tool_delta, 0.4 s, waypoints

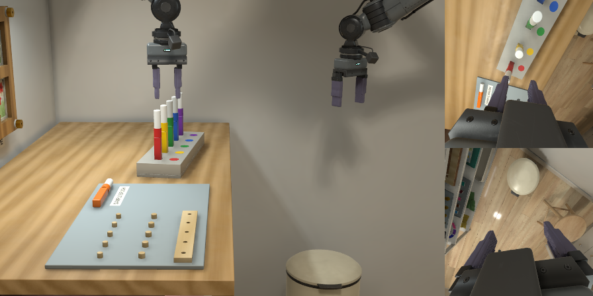R 367 297 1733, 0 100 0, 77 0 64, 94. L -135 237 1481, 0 100 0, 99 0 13, 40. Base. Camera 437, 0 25 97, 100 0 0

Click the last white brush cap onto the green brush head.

R500500500 L467531443500500500519 B500500500
